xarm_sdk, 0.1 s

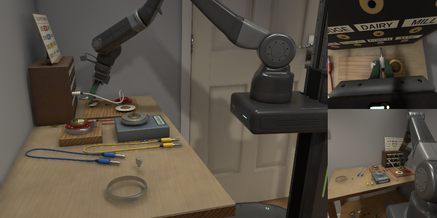R 751 -232 52, 41 7 -91, 16 -99 0, 13. Base. Camera 529 975 363, -7 -95 -30, -100 8 -1
arm.set_servo_cartesian([751.2, -232.5, 51.9, -179.7, -24.9, 9.2])
arm.set_gripper_position(98)
base.move(0.0, 0.0, 0.0)

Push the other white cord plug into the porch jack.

arm.set_servo_cartesian([756.8, -231.6, 53.7, -179.7, -25.3, 8.7])
arm.set_gripper_position(0)
